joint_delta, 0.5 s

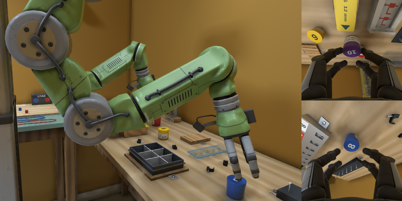R joints 15 -31 48 101 127 125 70, 419 -327 80, 25 -22 -94, 66 75 0, 54, tips 19 -35 147, 18 35 147, -18 35 146, -18 -35 147. L joints 3 -31 57 96 133 128 45, 466 222 116, 34 4 -94, -7 100 2, 41, tips 18 28 147, 18 -28 147, -18 -19 145, -18 19 145. Torso joints 713. Base. Camera -37 -668 333, 48 86 -19, 88 -48 4

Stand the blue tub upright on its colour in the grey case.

R499500499500500498502501t500500500i500500499m500500500r500501499 L299429483591502502534485t500490497i500513497m500503499r500497499 B500500500
